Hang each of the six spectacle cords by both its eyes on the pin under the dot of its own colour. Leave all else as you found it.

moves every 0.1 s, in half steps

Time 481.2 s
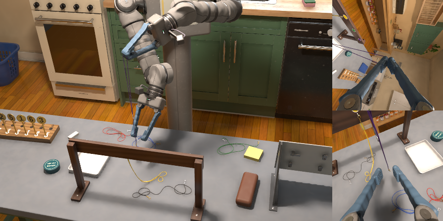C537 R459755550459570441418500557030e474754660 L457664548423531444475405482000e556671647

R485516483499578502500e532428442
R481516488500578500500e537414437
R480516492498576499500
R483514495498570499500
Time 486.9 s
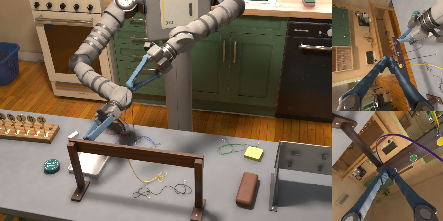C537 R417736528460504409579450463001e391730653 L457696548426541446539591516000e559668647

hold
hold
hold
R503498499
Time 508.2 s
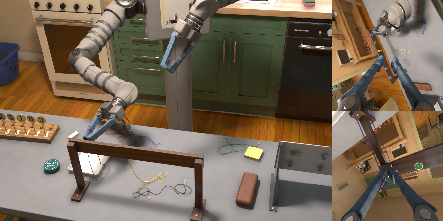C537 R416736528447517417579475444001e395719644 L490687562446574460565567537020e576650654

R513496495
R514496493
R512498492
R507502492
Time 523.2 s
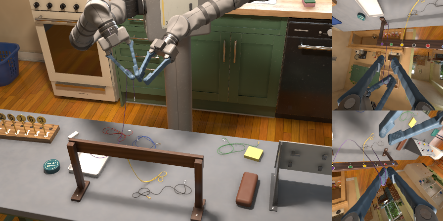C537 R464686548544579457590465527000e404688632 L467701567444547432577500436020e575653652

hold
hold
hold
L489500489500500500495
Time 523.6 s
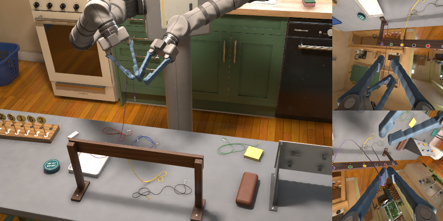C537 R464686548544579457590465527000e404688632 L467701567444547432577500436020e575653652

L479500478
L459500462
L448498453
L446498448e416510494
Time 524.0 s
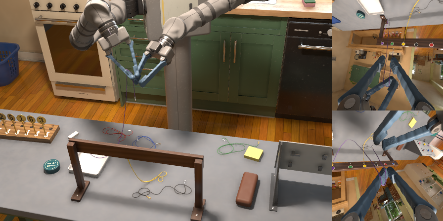C537 R464686548544579457590465527000e404688632 L462701562443547432577500436015e567654651

L451498450
L460498455
L468498461
L477500471
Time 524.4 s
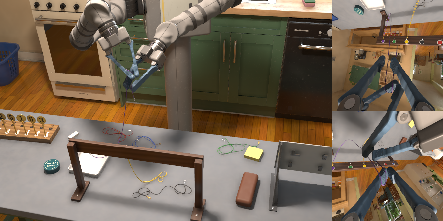C537 R464686548544579457590465527000e404688632 L455701554443547432577500436015e556658650

L485498479
L492498488
L496500494
L496500498500500500500
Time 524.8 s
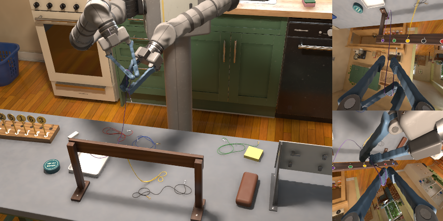C537 R464686548544579457590465527000e404688632 L453701551444547432577500436015e553660649

L498500499500500500485
hold
hold
hold
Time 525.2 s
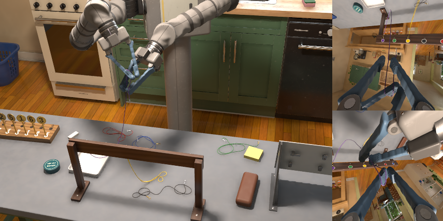C537 R464686548544579457590465527000e404688632 L453701551444547432577500436015e553660649

hold
hold
hold
hold
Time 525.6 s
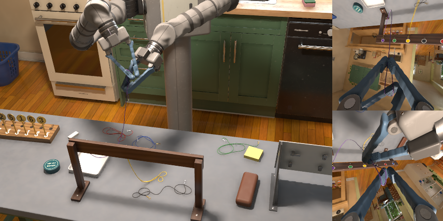C537 R464686548544579457590465527000e404688632 L453701551444547432577500436000e553660649

hold
hold
hold
hold
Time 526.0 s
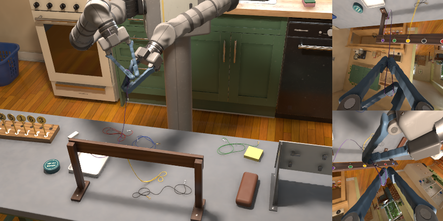C537 R464686548544579457590465527000e404688632 L453701551444547432577500436000e553660649

hold
hold
hold
hold
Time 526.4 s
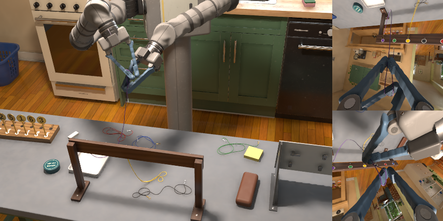C537 R464686548544579457590465527000e404688632 L453701551444547432577500436000e553660649

hold
hold
hold
hold
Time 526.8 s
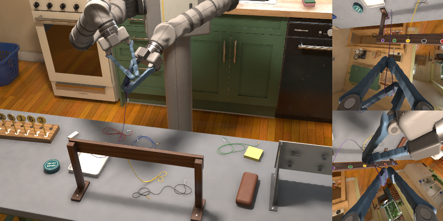C537 R464686548544579457590465527000e404688632 L453701551444547432577500436000e553660649

hold
hold
hold
hold
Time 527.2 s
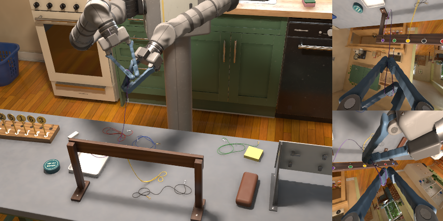C537 R464686548544579457590465527000e404688632 L453701551444547432577500436000e553660649

hold
R500500500500500500540
R496498498500500500540
R492498494500500500540
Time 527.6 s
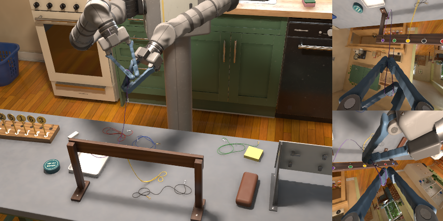C537 R464686548544579457590465527000e404688632 L453701551444547432577500436000e553660649

R482496491500500500540
R475496488500500500530
R469496485
R466496484
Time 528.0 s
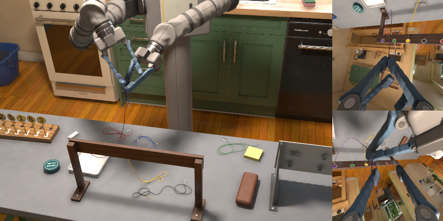C537 R461685546544579457590465527050e404687632 L453701551444547432577500436000e553660649

R461496489497498501500
R458498496
R452504511495494502500 L500500500496504494500
R448510522492490503500 L500500500490510487500
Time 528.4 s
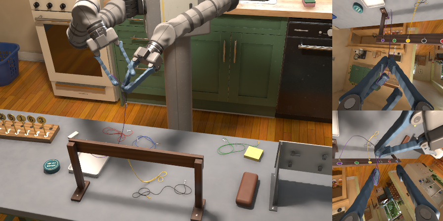C537 R454685545544579457589466528050e401687634 L453700551443547432577499436000e553660649

R444512531491488505500 L503502499480518475500
R444514536491488505500 L503500497471526464500
R446514536491486505500 L503500497465532458500
R448518537491486505500 L503500497461538454500
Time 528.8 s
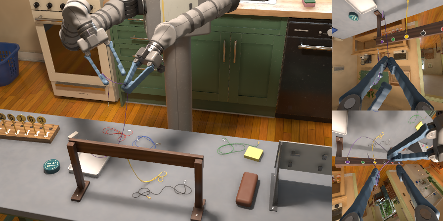C537 R446687550545578455588469535050e393691639 L453701551443547433568482429000e554662649

R454526537491486505500 L503502497460540451500
R461536536491486505500 L504502495458540450500
R473546534491484505500 L503502497458540450500
R480554533491484505500 L504502495458540450500
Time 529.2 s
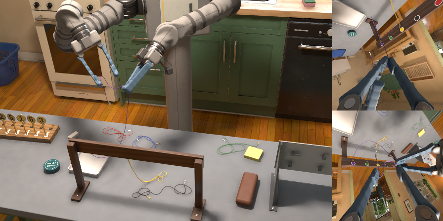C537 R438692556546576455586475545050e385697645 L454701551441548435539446425000e555665648

R485558531492484503500 L504500495457540452500e503510497
R487560531492484503500 L506500496457540452500e503510497
R487562531492484503500 L503500497457540452500
R489562532492484503500 L503500497457540452500
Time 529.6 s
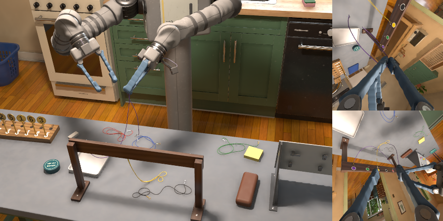C537 R436702562548575455582479553050e379704652 L455701550440549437504423436000e556667647

R490562530492488503500 L503500497458538455500
R495562528493492501500 L503502497459536457500
R500562526 L503502497467530465500
R503564525496500498500 L501500498476522475500
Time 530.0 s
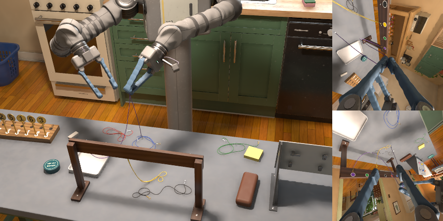C537 R435712566550574454579483558050e374709660 L455701550439550438473414457000e556670647

R505562524497502497500 L500500500487514484500
R506560522 L500500500
R504548517499502497500
R504536512499502497500 L500502500498500499500
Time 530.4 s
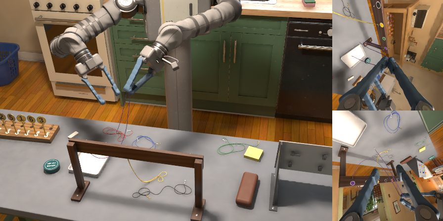C537 R436722570550572453580482558050e370714667 L455701549439550439465414464000e556671647

R501520507
L500500500
hold
R500502500
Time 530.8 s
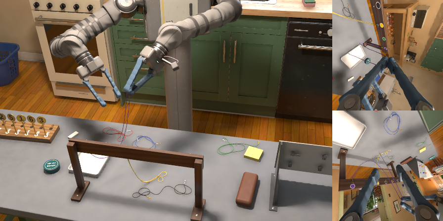C537 R436724571551572452580482557050e369715669 L455701549439550438465413465000e556671647

hold
hold
hold
hold
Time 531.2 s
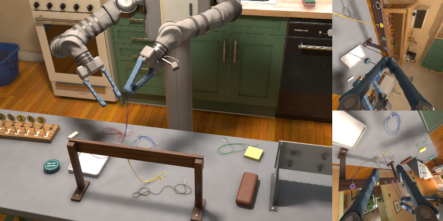C537 R436724571551572452580482557050e369715669 L455701549439550438465413465000e556671647

hold
hold
hold
hold
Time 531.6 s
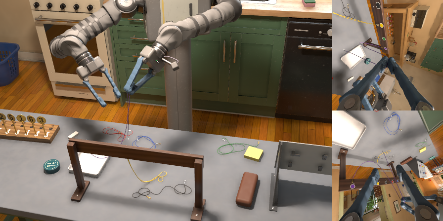C537 R436724571551572452580482557050e369715669 L455701549439550438465413465000e556671647

hold
hold
hold
hold
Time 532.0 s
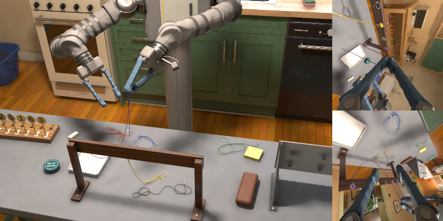C537 R436724571551572452580482557050e369715669 L455701549439550438465413465000e556671647

hold
hold
hold
hold
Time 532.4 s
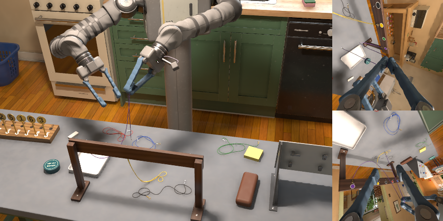C537 R436724571551572452580482557050e369715669 L455701549439550438465413465000e556671647

hold
hold
hold
hold
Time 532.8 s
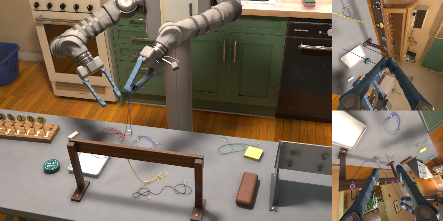C537 R436724571551572452580482557050e369715669 L455701549439550438465413465000e556671647

hold
hold
hold
hold
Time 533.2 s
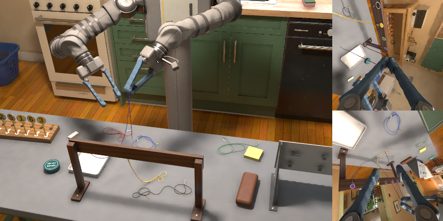C537 R436724571551572452580482557050e369715669 L455701549439550438465413465000e556671647

hold
R502504501506512496500
R502510501512528487500
R506520500521552476500
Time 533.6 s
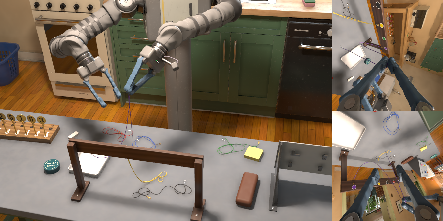C537 R436725571549572451583479552050e369715669 L455701549439550438465413465000e556671647

R508528501530572465500
R512534503536588454500
R512538503536598448500
R511538505536602443500
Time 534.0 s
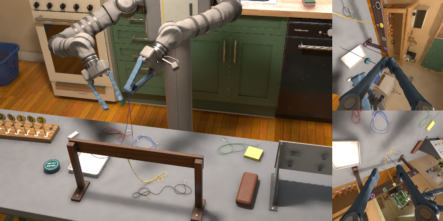C537 R438729571543571445589457514050e367714672 L455701549439550438465413465000e556671647

R514540503533604440500
R512540503532606438500e508526501
R514540503528606436500e517536496
R511540505525606434500e523544492
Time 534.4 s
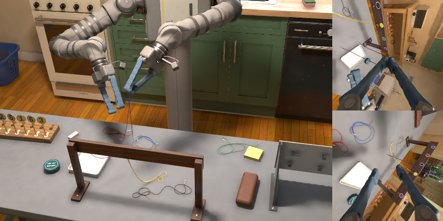C537 R440737571530570436555432452050e368717673 L455701549439550438465413465000e556671647

R511538505521606433500e531550489
R514538502518606434500e541560480
R517536496514606434495e558570470
R523532490511608437500e578578456
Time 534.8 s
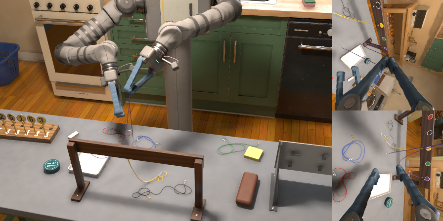C537 R442743572515570430492430429050e374726670 L455701549439550438465413465000e556671647

R528526485506610438500e600584446
R533522479501612440500e623586438
R536520476498614443500e642588437
R536520476493614443500e661586445
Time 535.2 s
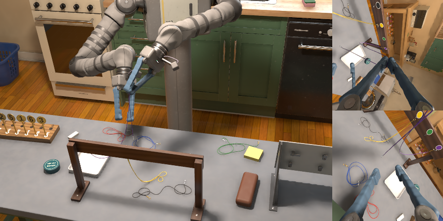C537 R446747569495569428431446452045e391740661 L455701549439550438465413465000e556671647

R538518477489614443500e679582454
R538518477483614446500
R537520478480612449500
R537520478477610452500
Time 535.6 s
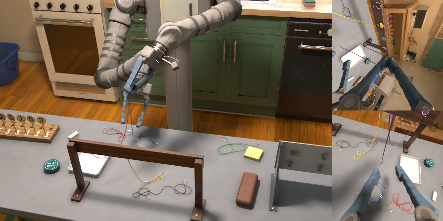C537 R452750565473570434405472509045e420753655 L455701549439550438465413465000e556671647

R535520482475602455500e667522488
R531516487478584465500e631506491
R523512490482562475500
R513506495488538487500
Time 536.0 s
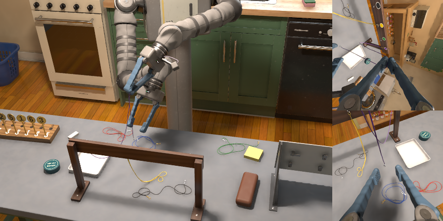C537 R457753562457570443418496557045e444755654 L455701549439550438465413465000e556671647

hold
hold
hold
hold
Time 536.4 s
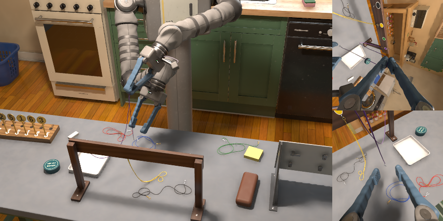C537 R458753562454570445423500564045e447755653 L455701549439550438465413465000e556671647

R498502495500502500485
R494504489500506500500
R487508479500512500500
R484512472500516500500
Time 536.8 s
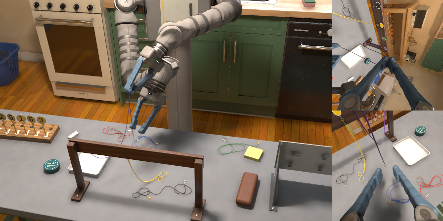C537 R457754560452570446425500566030e447754652 L455701549439550438465413465000e556671647

R480512466500520500500
R478512465500520500500
R482510471498518499500
R488508478498512499500
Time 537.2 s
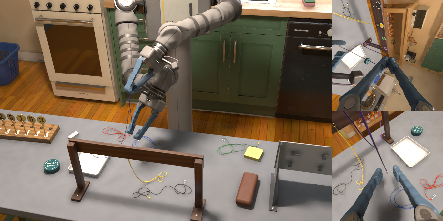C537 R454756555447570452433499574030e449750648 L455701549439550438465413465000e556671647

R493504486
R497502492500504500500
hold
hold
